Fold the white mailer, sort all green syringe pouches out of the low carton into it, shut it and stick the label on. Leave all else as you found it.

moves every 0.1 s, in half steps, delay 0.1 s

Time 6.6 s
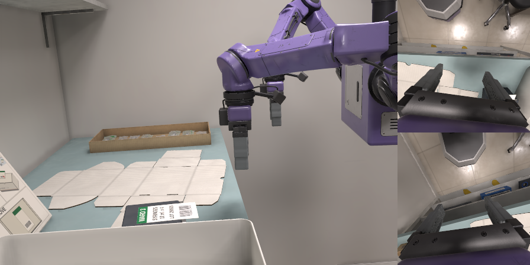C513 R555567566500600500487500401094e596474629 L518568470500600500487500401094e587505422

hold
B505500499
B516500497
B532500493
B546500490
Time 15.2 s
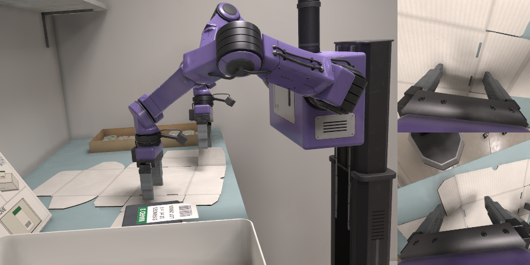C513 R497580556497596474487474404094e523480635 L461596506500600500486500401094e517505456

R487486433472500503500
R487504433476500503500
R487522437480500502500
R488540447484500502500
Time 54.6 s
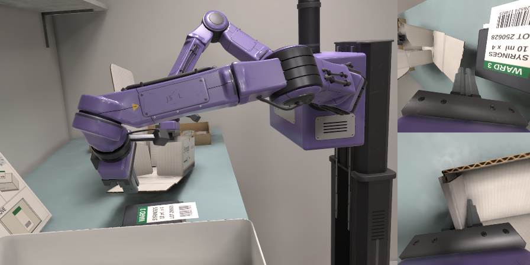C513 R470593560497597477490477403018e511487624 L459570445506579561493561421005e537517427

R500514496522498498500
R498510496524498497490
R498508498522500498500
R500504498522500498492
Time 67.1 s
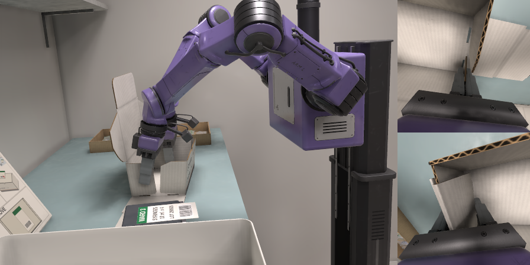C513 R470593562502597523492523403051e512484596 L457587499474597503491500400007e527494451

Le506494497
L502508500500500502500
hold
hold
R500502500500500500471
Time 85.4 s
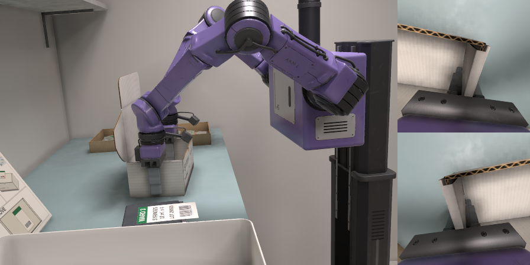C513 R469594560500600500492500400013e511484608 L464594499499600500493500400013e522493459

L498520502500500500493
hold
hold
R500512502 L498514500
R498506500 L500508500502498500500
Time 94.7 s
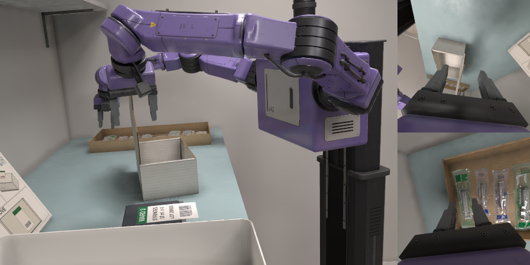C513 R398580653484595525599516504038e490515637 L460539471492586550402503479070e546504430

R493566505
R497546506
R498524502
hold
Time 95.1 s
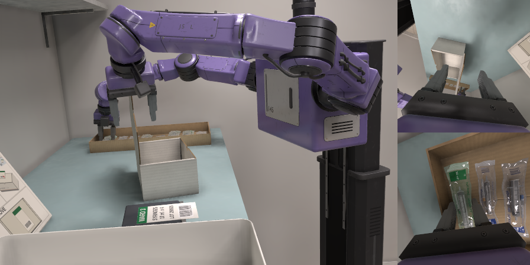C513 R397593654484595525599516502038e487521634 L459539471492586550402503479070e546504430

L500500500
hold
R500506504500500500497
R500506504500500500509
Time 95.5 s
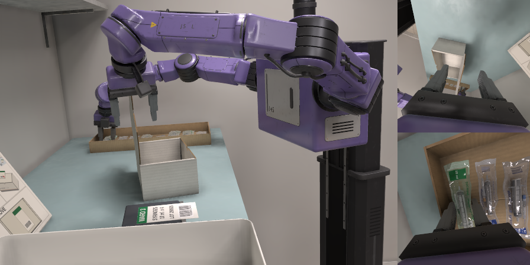C513 R397594654484595525599516502038e486522634 L460539471492586550402503479070e546504430

R500506502500500500497
hold
hold
R500506502502500500497
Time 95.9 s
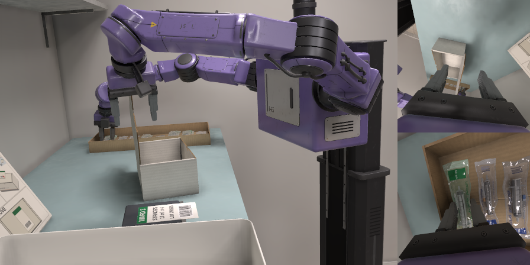C513 R397594654484596525599516502033e486522634 L460539471492586550402503479070e546504430

hold
R500506502500500500497
hold
R500506502500500500497
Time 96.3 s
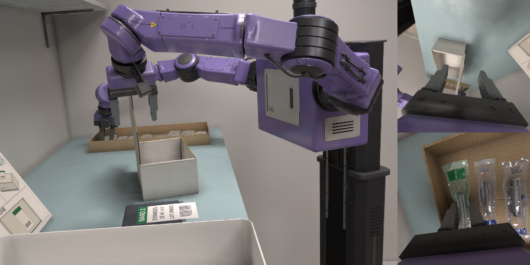C513 R397594654484595526599516502027e487522634 L460539471492586550402503479070e546504430

hold
R500504502500500500497
R500494500
R502476498
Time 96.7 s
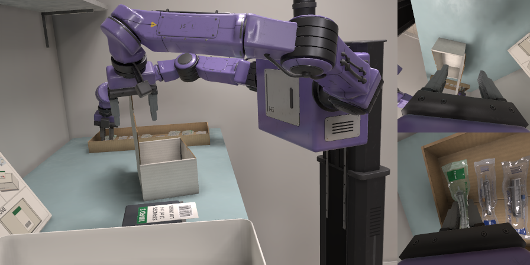C513 R397594654484595525599516502022e487522634 L460539471492586550402503479070e546504430

R507448493
R515418487502500500497e520458522
R522400482500500500496
R526392480
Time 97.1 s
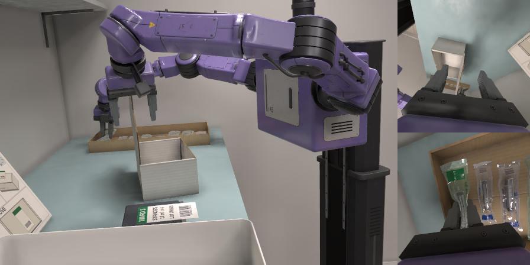C513 R397587653484595525599516502020e489517636 L459539471492586550402503479070e546504430

R522412484500500498497
R513448491
R504482496500500498497
hold
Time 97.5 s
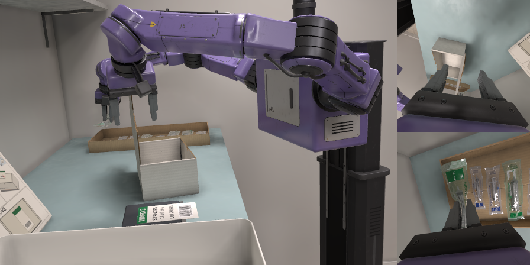C513 R401571650484595525599516502016e493510640 L460539471492586550402503479070e546504430

R500502500500500500497
hold
hold
hold
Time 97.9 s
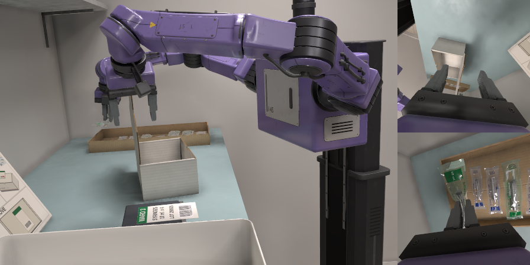C513 R401571650484595525599516502012e493509640 L460539471492586550402503479070e546504430

hold
hold
R498500500
hold
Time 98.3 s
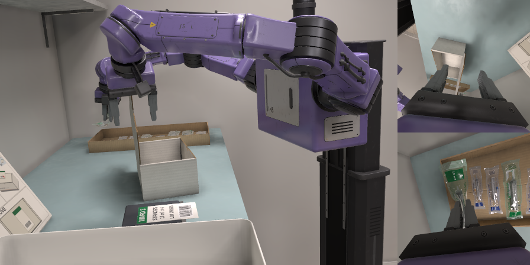C513 R401571650484595525599516502012e493509640 L460539471492586550402503479070e546504430

hold
hold
hold
hold
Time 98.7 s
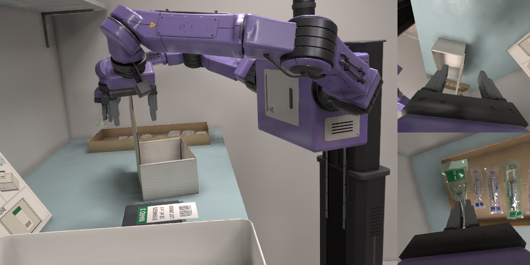C513 R401571650484595525599516502012e493510639 L460539471492586550402503479070e546504430

hold
hold
hold
hold
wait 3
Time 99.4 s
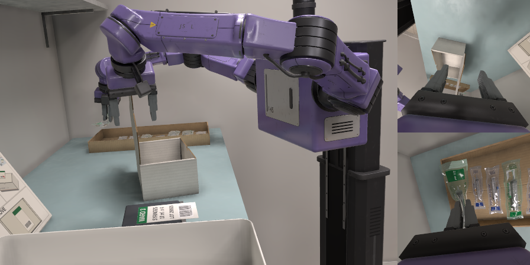C513 R401571650484595525599516502012e493510639 L460539471492586550402503479070e546504430

hold
hold
hold
hold
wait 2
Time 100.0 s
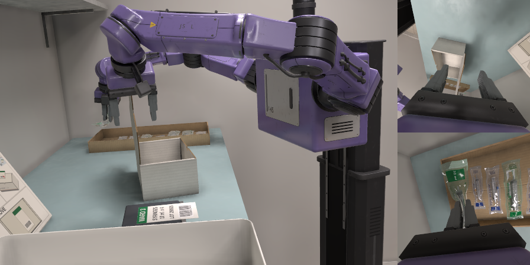C513 R401571650484595525599516502012e493510639 L460539471492586550402503479070e546504430

hold
hold
R500500500500500500497
hold
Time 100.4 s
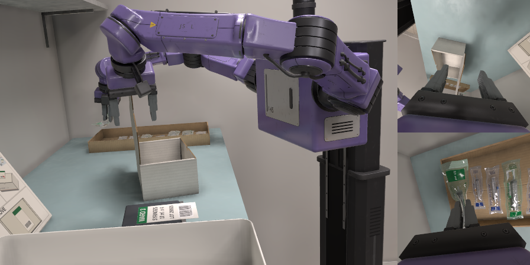C513 R401571650484595525599516502011e493510639 L460539471492586550402503479070e546504430

hold
hold
hold
hold
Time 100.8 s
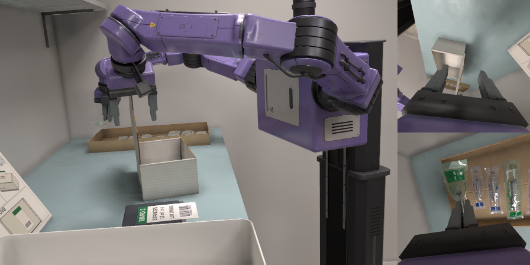C513 R401571650484595525599516502008e493510639 L460539471492586550402503479070e546504430

hold
hold
hold
hold
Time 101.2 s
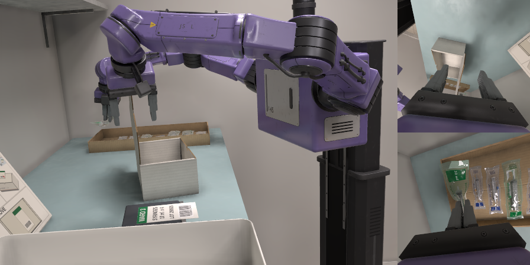C513 R401571650484595525599516502008e493510639 L460539471492586550402503479070e546504430

hold
hold
hold
hold
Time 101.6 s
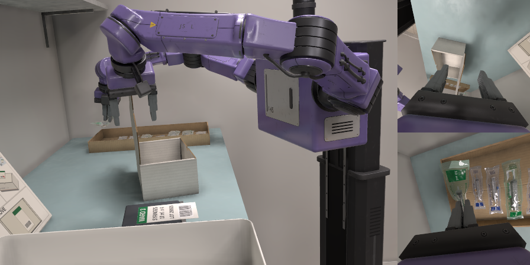C513 R401571650484595525599516502008e493510639 L460539471492586550402503479070e546504430

hold
hold
hold
hold
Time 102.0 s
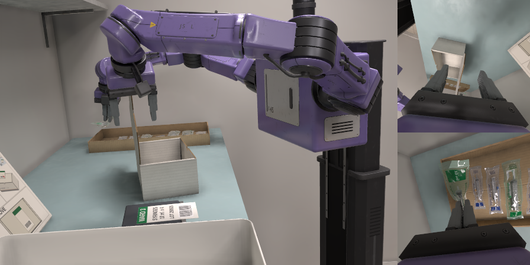C513 R401571650484595525599516502008e493510639 L460539471492586550402503479070e546504430

hold
hold
hold
hold
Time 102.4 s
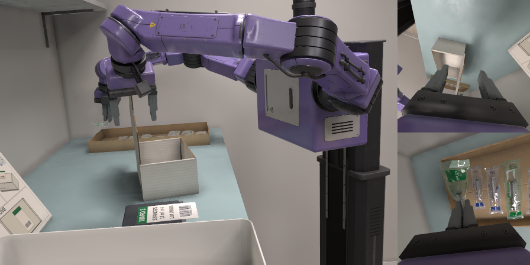C513 R401571650484595525599516502008e493510639 L460539471492586550402503479070e546504430

hold
hold
hold
hold
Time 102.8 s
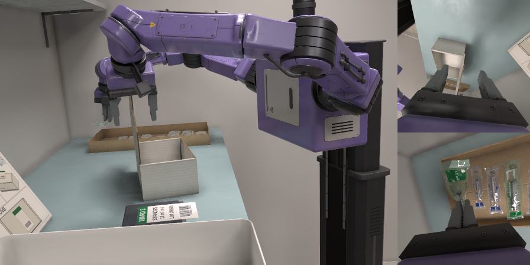C513 R401571650484595525599516502008e493510639 L460539471492586550402503479070e546504430

hold
hold
hold
hold
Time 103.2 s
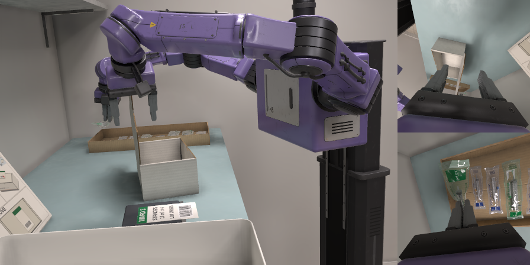C513 R401571650484595525599516502008e493510639 L460539471492586550402503479070e546504430

hold
hold
hold
hold
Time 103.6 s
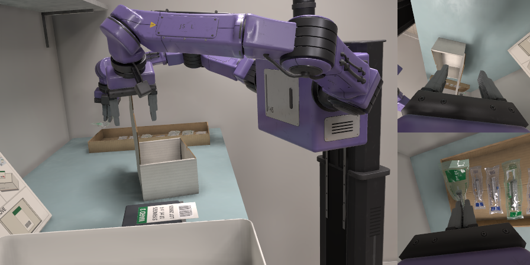C513 R401571650484595525599516502008e493510639 L460539471492586550402503479070e546504430

hold
hold
hold
hold
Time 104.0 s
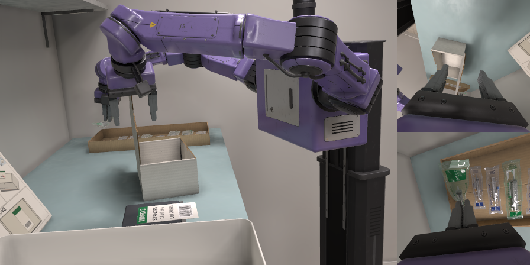C513 R401571650484595525599516502008e493510639 L460539471492586550402503479070e546504430

hold
hold
hold
hold
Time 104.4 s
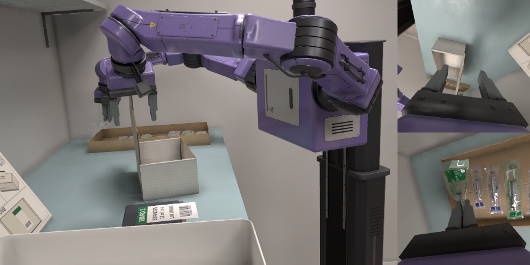C513 R401571650484595525599516502008e493510639 L460539471492586550402503479070e546504430

hold
hold
hold
hold
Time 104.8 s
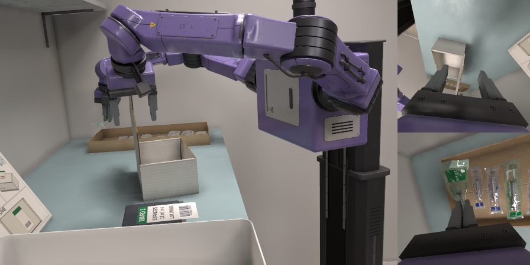C513 R401571650484595525599516502008e493510639 L460539471492586550402503479070e546504430

hold
hold
R507500495
R531496467
R558490435
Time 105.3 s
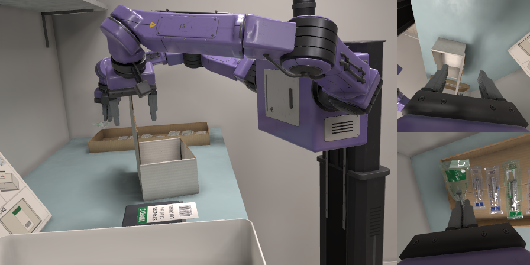C513 R401571650484595525599516502008e493509640 L460539471492586550402503479070e546504430

R579484413e554472547
R587482406500498500500
R587484406498496500500
R585486406498494500500
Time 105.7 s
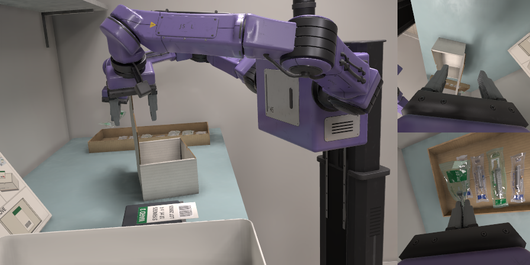C513 R413569636483595525599517502008e502505647 L460539471492586550402503479070e546504430

R585486406498494502500
R587486406e529482513
R588484404498496500500
R586484404498496500500
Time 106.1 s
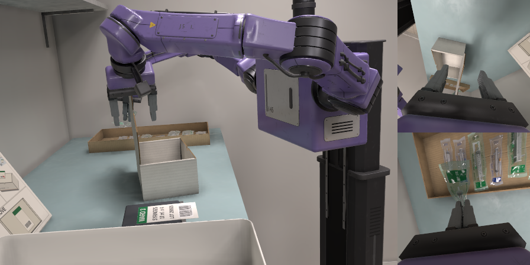C513 R428566619481595524598518506007e509501651 L460539471492586550402503479070e546504430

R582484401498494500500
R578486401498494500500e506464478
R570486394496496500500e497460466
R563486389496496500500e490456453
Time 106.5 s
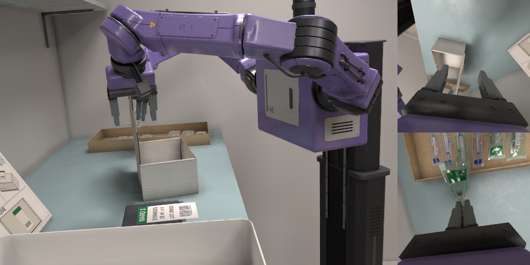C513 R443563602479595523598519509007e511495649 L460539471492586550402503479070e546504430

R553486385498496500500e482450436
R546484380498494502500
R538484375498494502497
R532484374496494502500
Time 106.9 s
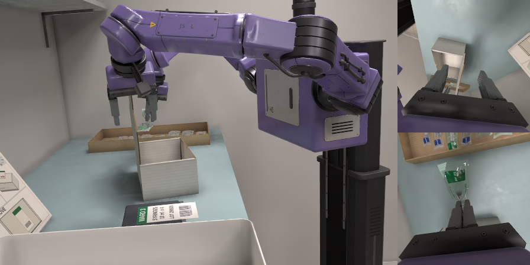C513 R453561582478595521597520511007e509486639 L460539471492586550402503479070e546504430

R530486374e477466405
R530486374496494502500e479474406
R530488374e483478402
R530490372498494502500e488482396
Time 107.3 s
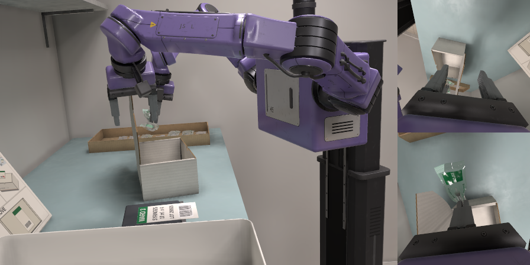C513 R459558560476595519597521514002e505479621 L460539471492586550402503479070e546504430

R526496372498494502500e488492394
R522506374496494502500
R510538392496494502500
R500572416496494502500
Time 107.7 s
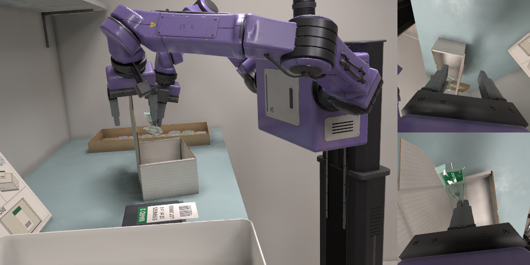C513 R463557537474595518596523517002e503477603 L460539471492586550402503479070e546504430

R489602445496494502500e462544438
R485618468496494502500e458550454
R485622487e459552462
R489616493e465550465
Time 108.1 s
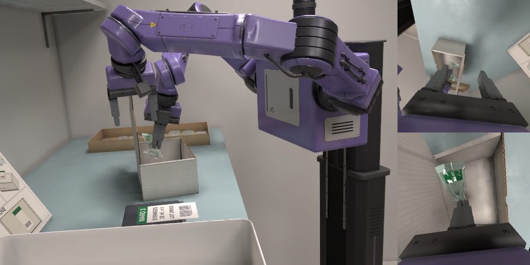C513 R462573526473595516595524519002e497483590 L460539471492586550402503479070e546504430

R490596495e473544471
R492572497e480536478
R496542498
R498518500500500500526
